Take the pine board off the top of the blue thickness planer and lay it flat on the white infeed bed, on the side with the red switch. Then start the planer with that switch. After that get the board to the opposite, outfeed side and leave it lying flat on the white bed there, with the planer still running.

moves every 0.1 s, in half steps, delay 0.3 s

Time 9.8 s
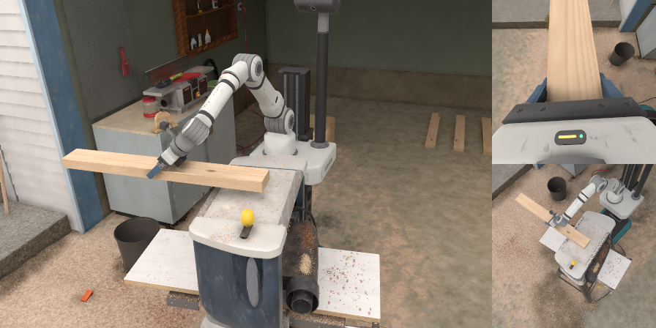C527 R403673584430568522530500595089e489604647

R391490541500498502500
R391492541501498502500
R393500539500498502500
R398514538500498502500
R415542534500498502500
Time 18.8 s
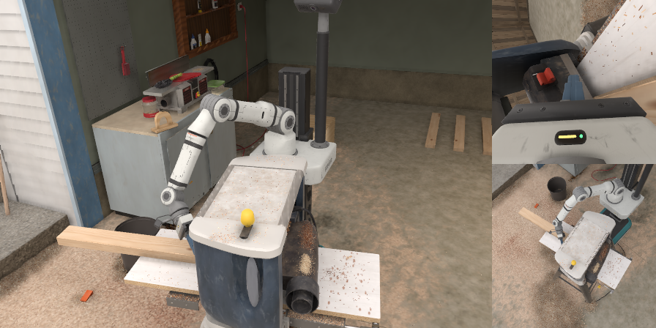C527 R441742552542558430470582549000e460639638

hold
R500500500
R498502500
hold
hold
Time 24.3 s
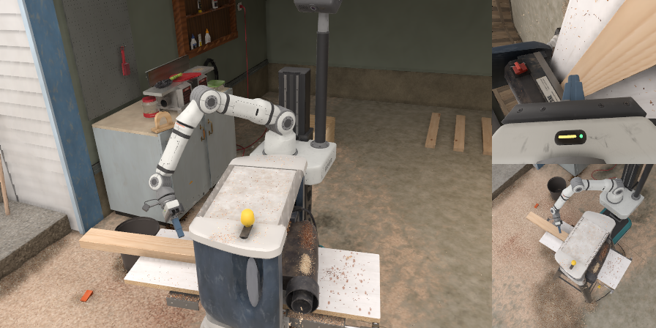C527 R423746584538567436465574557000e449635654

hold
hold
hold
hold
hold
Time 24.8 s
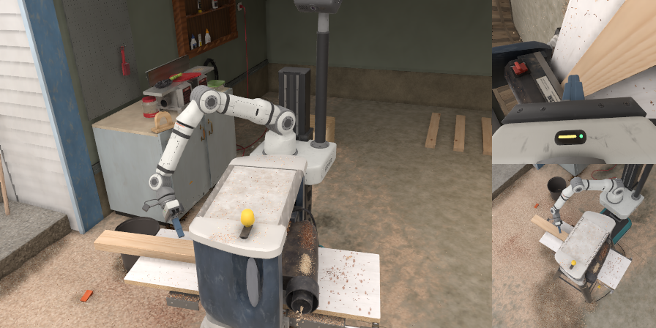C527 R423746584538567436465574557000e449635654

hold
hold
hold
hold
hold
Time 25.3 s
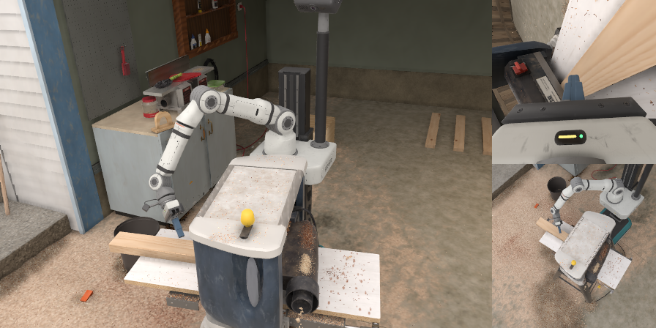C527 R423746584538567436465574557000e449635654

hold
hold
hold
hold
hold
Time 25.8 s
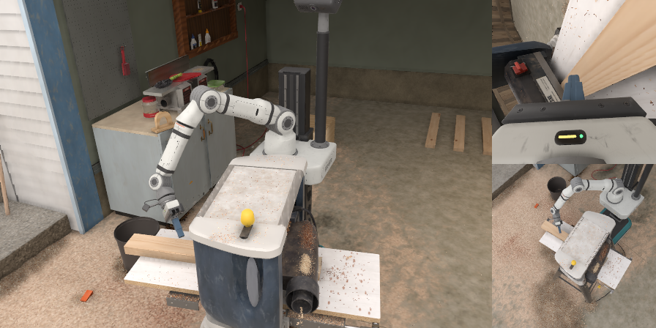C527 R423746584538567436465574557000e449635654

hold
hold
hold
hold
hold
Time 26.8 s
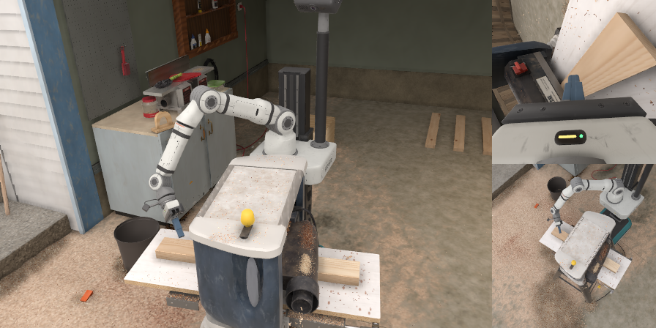C527 R423746584538567436465574557000e449635654

hold
hold
hold
hold
hold
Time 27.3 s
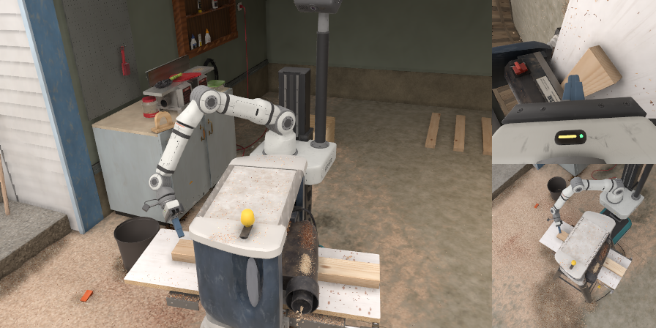C527 R423746584538567436465574557000e449635654

hold
hold
hold
hold
R504480501500498502540
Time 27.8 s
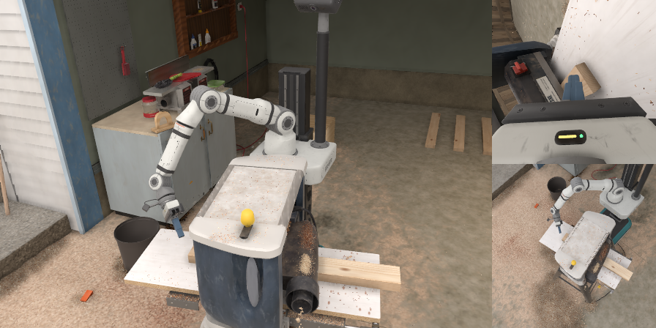C527 R423746584538567436465574557000e449635654

R506458501499496506540
R512428503495494511540
R516408502492494515540
R518392502491492518540
R518386502491490520540
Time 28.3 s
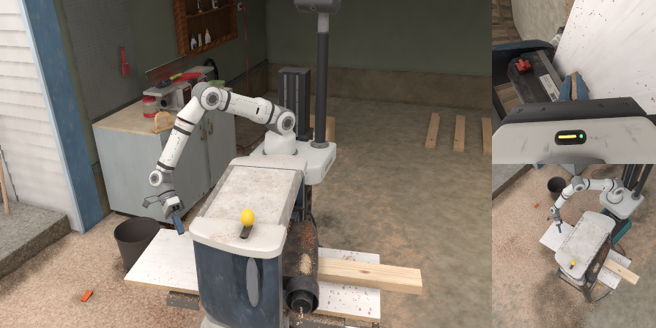C527 R423741584537567436463574556013e451632655

R518384502491490520540
R518386502490490522540
R522386501488488524540
R525386500488488524540
R534388496488486524539
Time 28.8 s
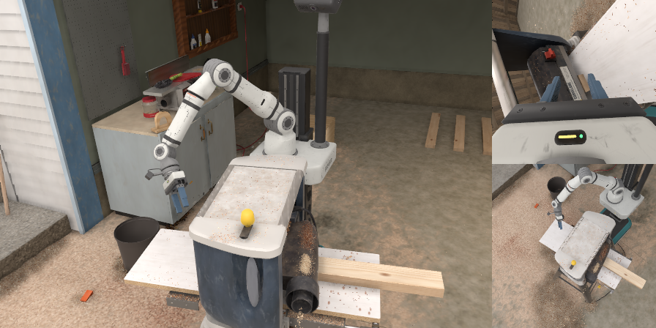C527 R428713585531568433447570547058e463612662

R545392495490484524500
R562402491490482524500
R574412486490480524500
R587428481490476522500
R598442479491474518500
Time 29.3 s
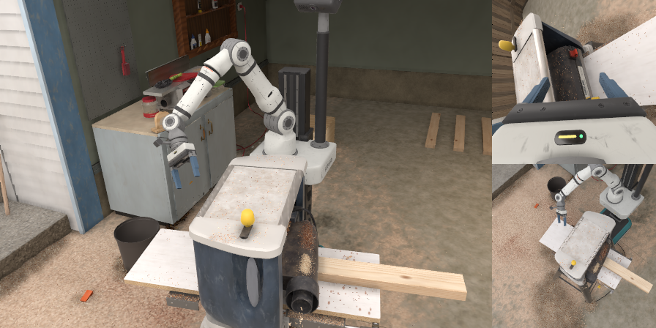C527 R437685585524567430427561533103e481595672

R607458477494472515500
R612472474495470513500
R614484473495468511500
R616494472496468509500
R616498473498468510500
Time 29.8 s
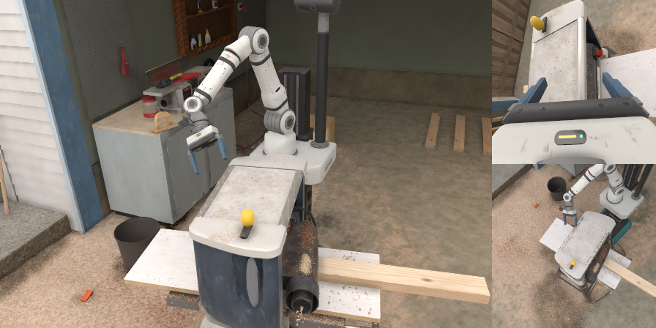C527 R461670580528566430413548511110e498585679

R616500473498468510500
R616500473496468509500
R618500474496466509500
R618500474494466509500
R616500473494466509500
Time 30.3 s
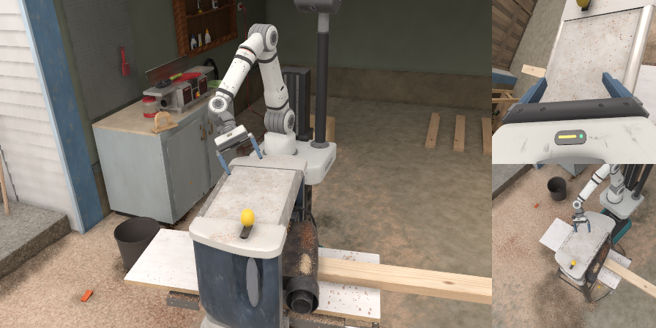C527 R490669573540567438409540485110e508583679

R614500473494466509500
R614498473492466508500
R616498472492468508500
R616500473492468508500
R616502473490468506500
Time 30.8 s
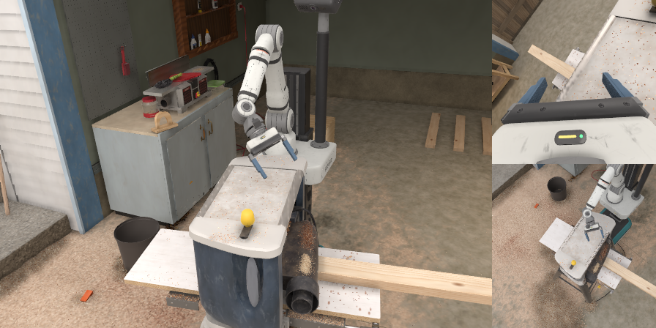C527 R520669567551568448415530457110e514584675

R614504473490468506500
R612508472490468506500
R613514471490468508500
R611526470490470506500
R607534469490472506500
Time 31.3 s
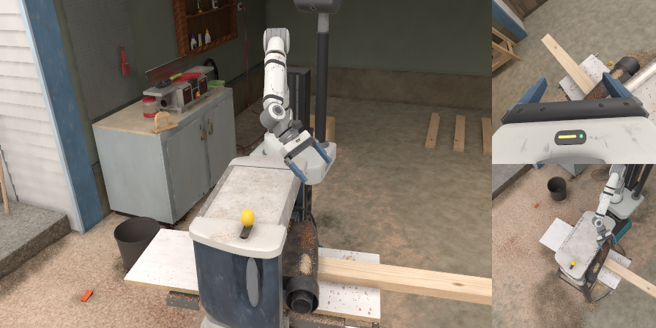C527 R552670559561568459431520430110e522587665

R603544468492474506500
R599552469494476507500
R593562468495476505500
R584570468495478505500
R578578468495480505500
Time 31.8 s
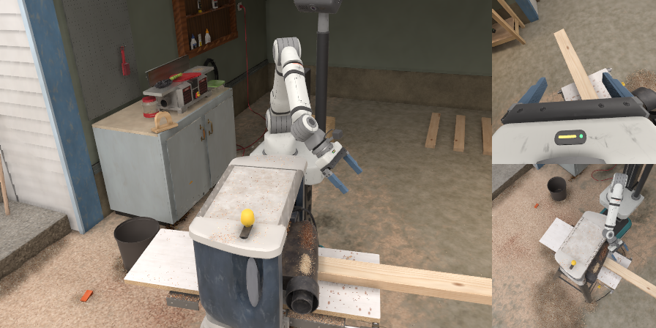C527 R577678553565569469448511415110e529592654

R574584469497482505500
R567588470497482505500
R562590468495484503500
R559588470495486503500
R554582472495488503500
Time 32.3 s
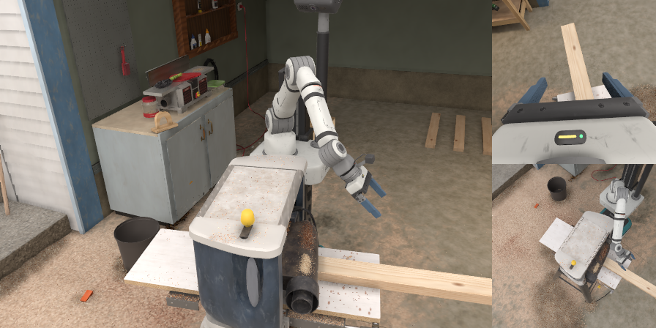C527 R598697545566572479464505407110e540607637

R542562480495490503500
R526542486496494501500
R512518493
hold
hold
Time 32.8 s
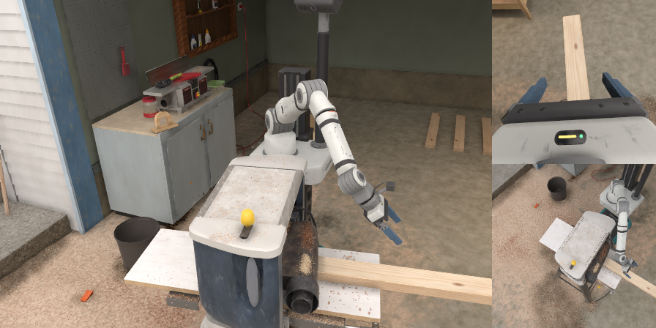C527 R612717538566573484475501403110e549626623

R500498502
hold
hold
R500500500
hold
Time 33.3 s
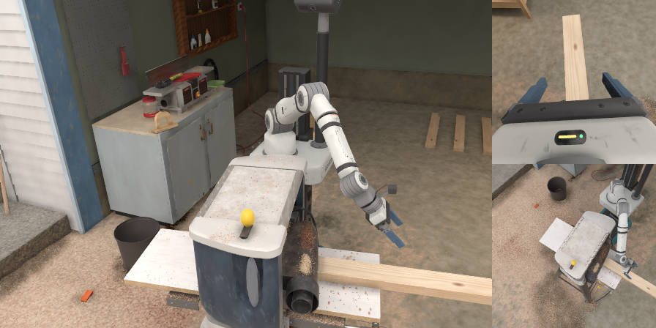C527 R612718537567573483475500403110e550627623

hold
hold
hold
hold
hold
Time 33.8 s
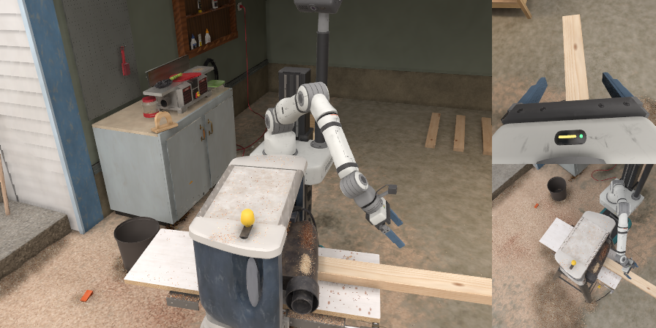C527 R612718537567573483475500403110e550627623

hold
hold
hold
hold
hold
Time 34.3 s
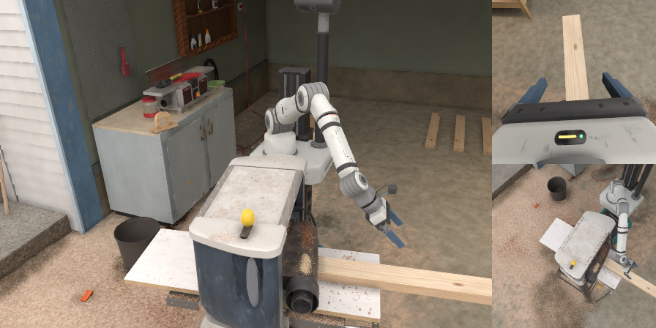C527 R612718537567573483475500403110e550627623

hold
hold
hold
hold
hold
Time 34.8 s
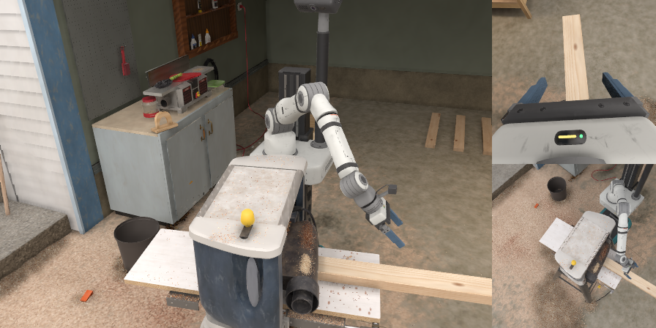C527 R612718537567573483475500403110e550627623

hold
hold
hold
hold
hold
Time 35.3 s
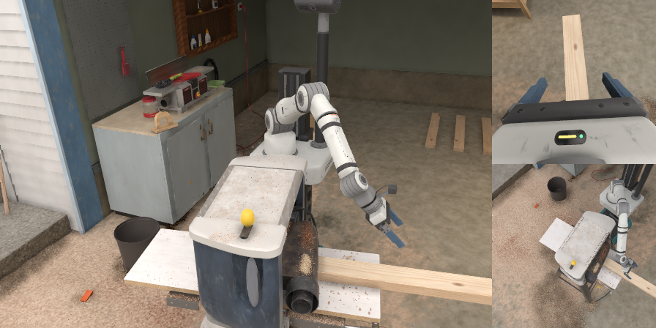C527 R612718537567573483475500403110e550627623

hold
hold
hold
hold
hold
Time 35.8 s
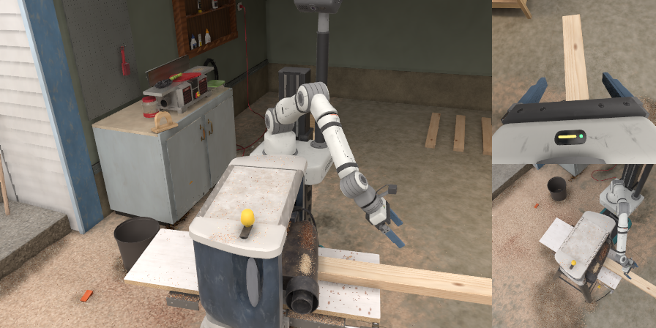C527 R612718537567573483475500403110e550627623

hold
R502518500
R504540499
R507572498
R507592496
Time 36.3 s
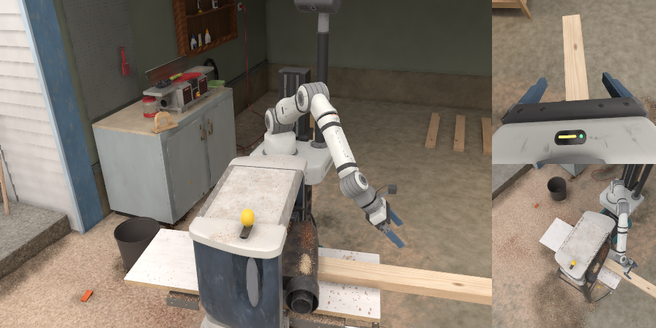C527 R612719537567573483475500403110e550628622

R507608498
R509612496
R509614498
R509610496
R509592498
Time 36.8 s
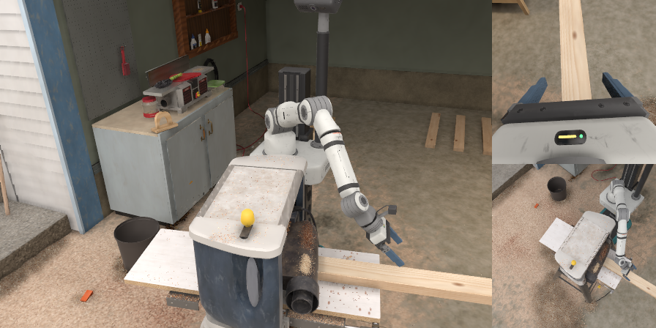C527 R614739537567573483475501403110e552638617

R509572498
R504548499
R502534500
R500518500
hold
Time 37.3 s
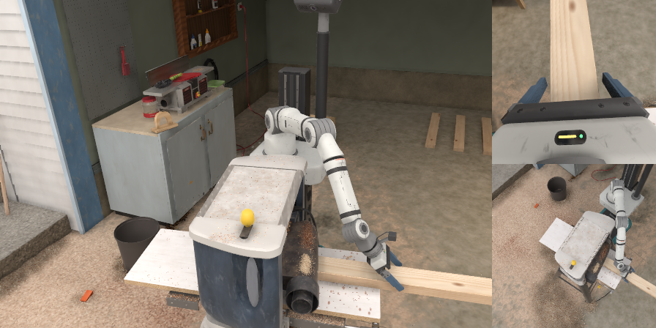C527 R616764536567573483475501403110e555660611

hold
R500498502500500502460
R500498502500500502460
R500498500500498500460
R500500500500498500460
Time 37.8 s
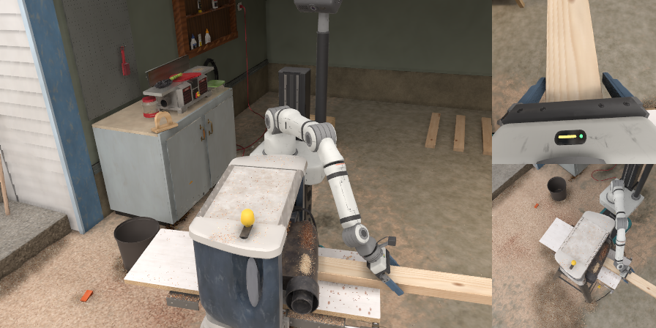C527 R616766536567573483475500403110e556662611

R500500500500500500460
R500500500500502500460
R502500499500500500490
R517498496500500500490
R538498489500500500490
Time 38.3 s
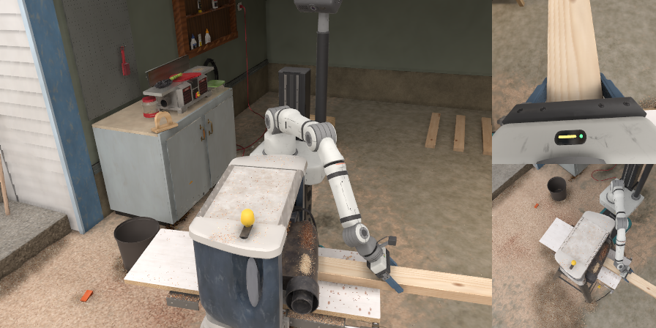C527 R616766536566573483475500403089e556661611

R562496485
R571492481500504500500
R563490479499516498500
R543486478499526496500
R519484480499534498500
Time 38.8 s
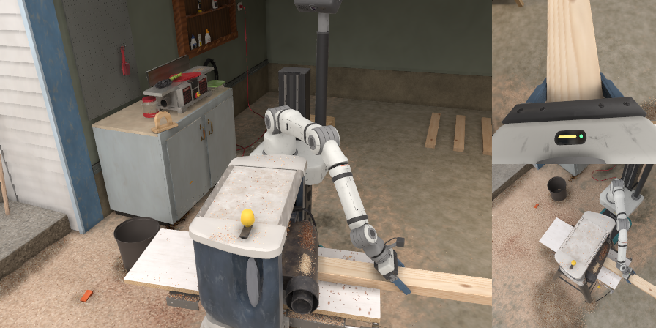C527 R624767534565574483475500403089e559665612

R507484481498536500500
R502484484498538500500
R500486485498536500500
R497488487500536500500
R499490489500534500500
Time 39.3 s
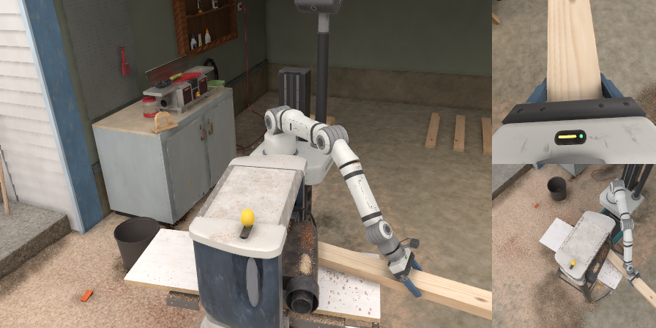C527 R632766528557573463446500416089e567665615

R496488493500536500500
R495490497498536500500
R492486498498536500500
R494486500498534500500
R492488500500536500500
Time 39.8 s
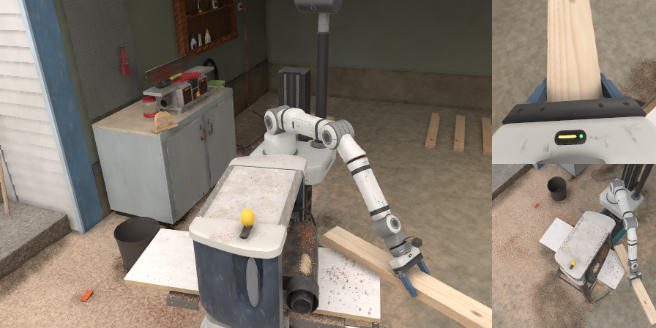C527 R632765525542573446422500438089e572662618

R483492502500536500500
R455492505500536500500
R424490508498532500500
R394488512498532500500
R381490515500532500500
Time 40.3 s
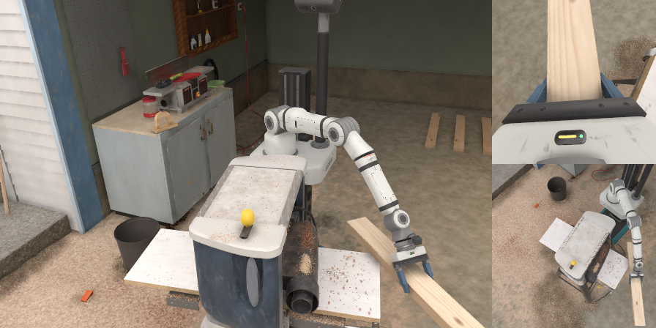C527 R629765525520573435405499470089e578661622

R373492520500536500500
R375492520500536500500
R380490519500534500500
R388492517500530500500
R412496515500524500500
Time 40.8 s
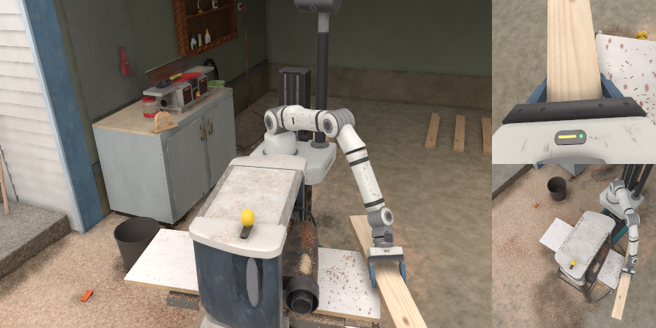C527 R601764527499572431400500501089e573652621

R439502512500516500500
R469506507500508500500
R486510505
hold
R500498502
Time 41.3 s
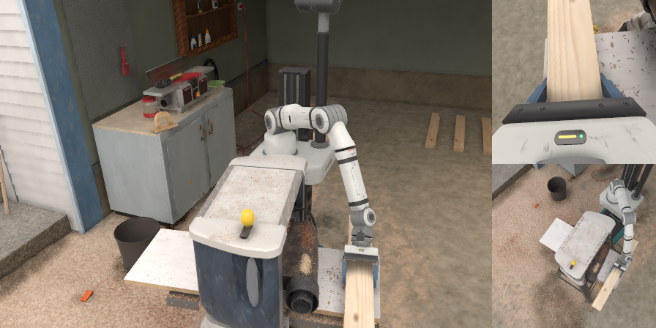C527 R578765530484572432403500523089e565648619

R500498502500500502500
hold
hold
hold
R500494502500498500500
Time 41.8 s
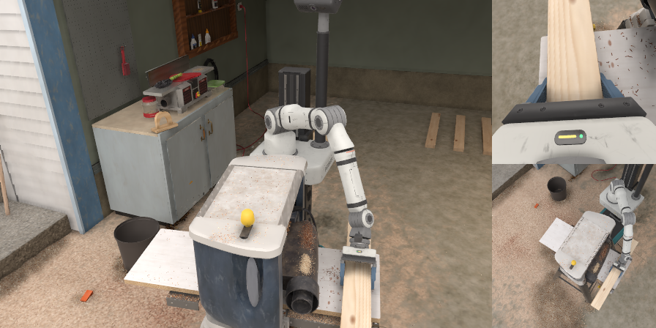C527 R578766530484572433403501524089e565648618

hold
hold
hold
hold
R500494502500498500500
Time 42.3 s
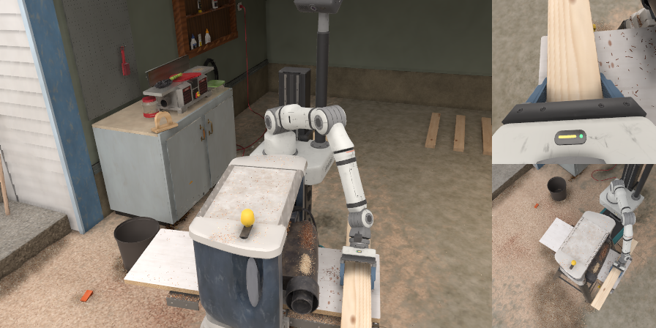C527 R578766530485572433403501523089e565648618

hold
hold
R501494502
R500492502500498500500
hold
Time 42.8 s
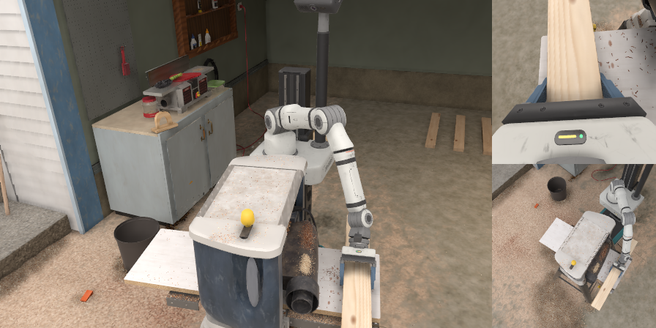C527 R578766530485572433402501522089e564648618

hold
hold
R501494504
R501498502500502500521
hold
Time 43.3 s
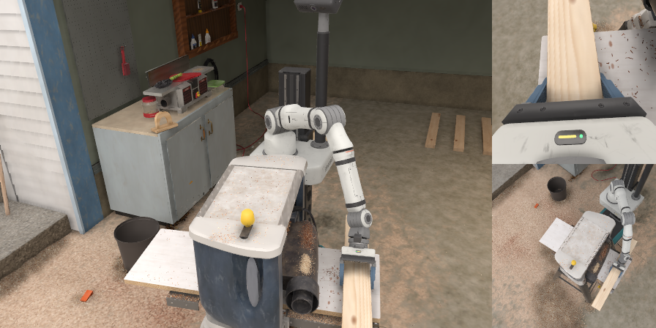C527 R578766530486572432402501521089e564648618

hold
hold
hold
hold
R499494504500504502500
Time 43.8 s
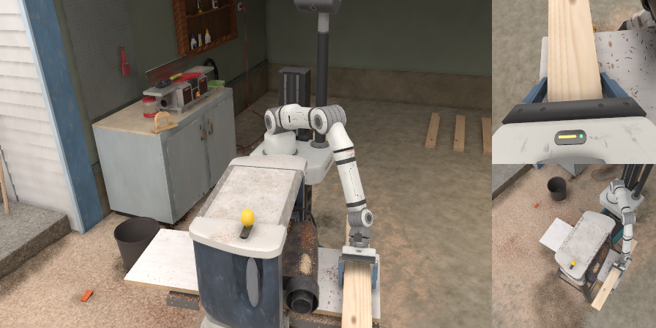C527 R578766530485572432402501522109e564648618

R500480506500506502500
R505454514
R507428522
R510410535
R514406549
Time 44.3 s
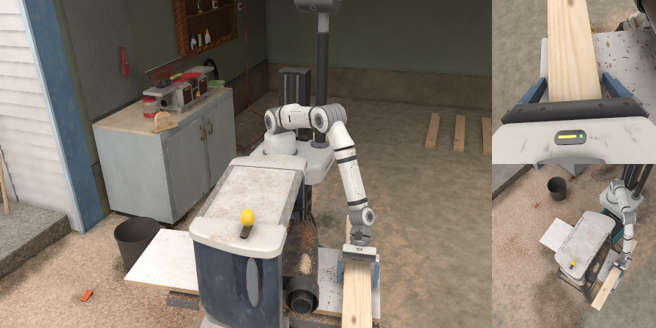C527 R578763531483572433403500524110e565647619

R518408560
R518412568
R518416568
R516422566
R513434555
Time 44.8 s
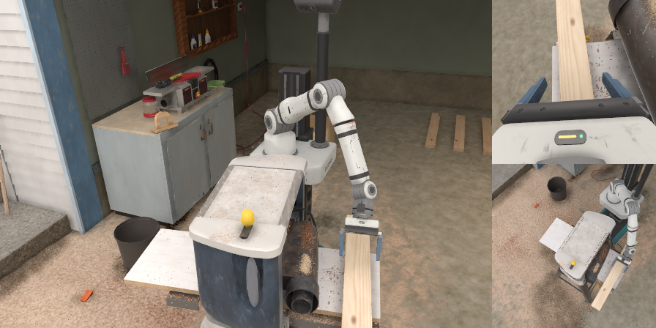C527 R581741542483572433403500524110e565627629

R509452539
R505472522
R504490509
R501498502
hold
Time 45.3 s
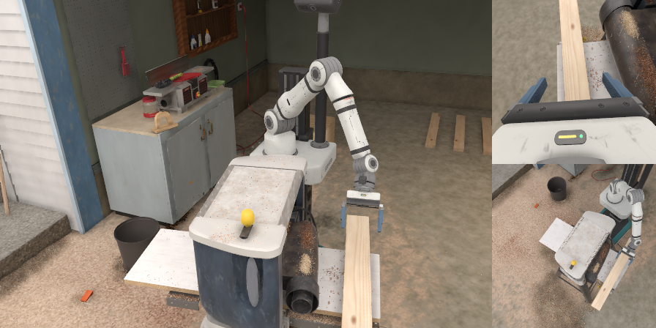C527 R584725556483572433403500524110e564610643

hold
hold
hold
hold
hold
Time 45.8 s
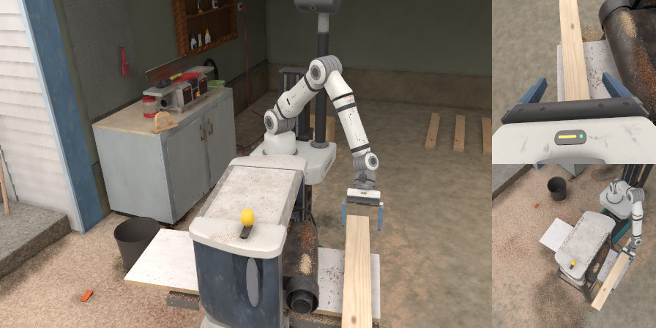C527 R585724557483572433403500524110e563609644

hold
hold
hold
hold
hold
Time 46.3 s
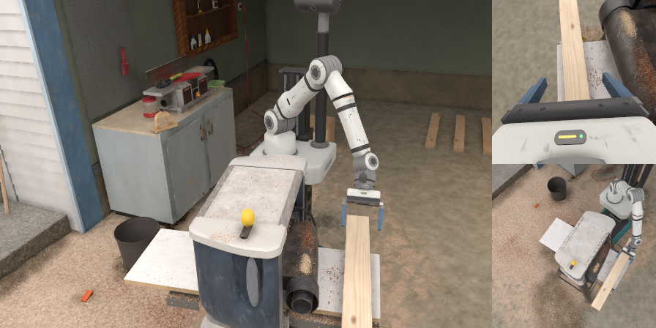C527 R585724557483572433403500524110e563609644

hold
hold
hold
hold
hold
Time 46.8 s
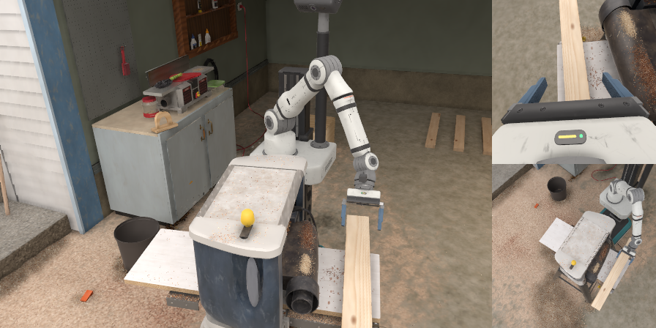C527 R585724557483572433403500524110e563609644

hold
hold
hold
hold
hold
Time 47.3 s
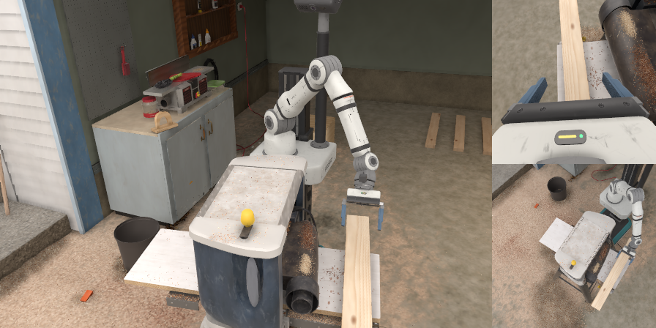C527 R585724557483572433403500524110e563609644

hold
hold
hold
hold
hold
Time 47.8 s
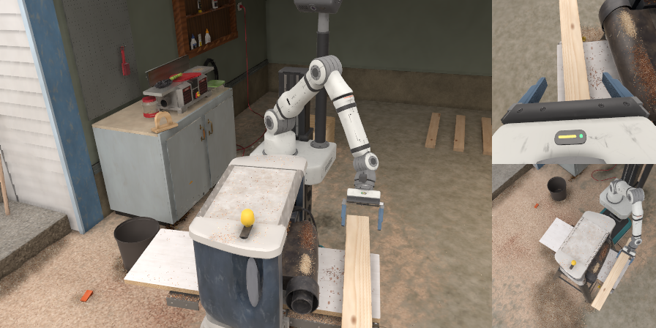C527 R585724557483572433403500524110e563609644

hold
hold
hold
hold
hold
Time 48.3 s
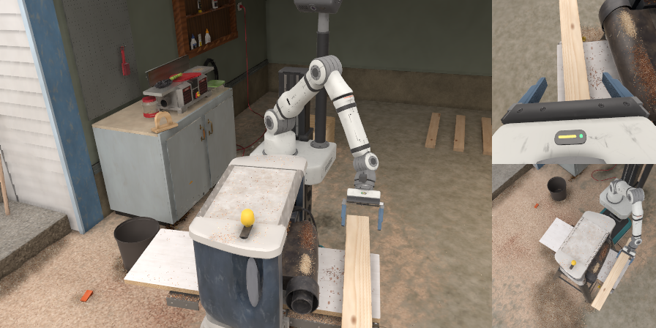C527 R585724557483572433403500524110e563609644

done
